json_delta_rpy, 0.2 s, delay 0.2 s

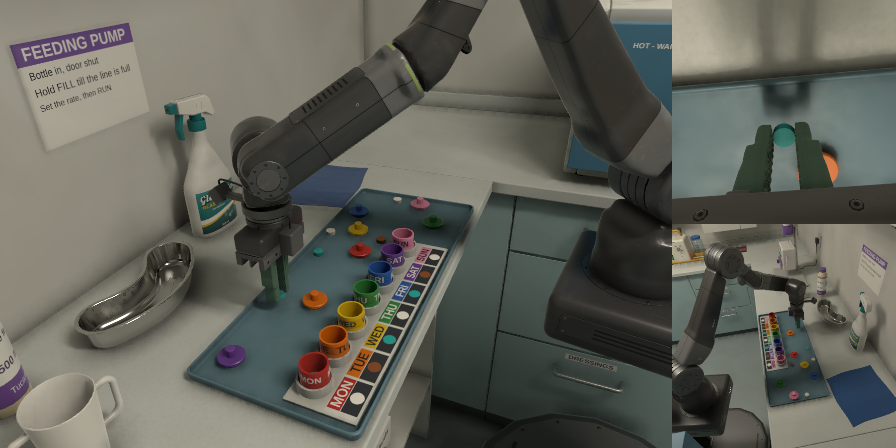R 510 387 919, 1 0 -100, 15 -99 0, 17. Camera 72 831 1371, 51 -71 -49, -83 -56 -5

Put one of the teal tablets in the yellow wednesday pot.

{"arm": {"position": {"x": -38.5, "y": -3.1, "z": 12.1}, "grip": 0.14}}
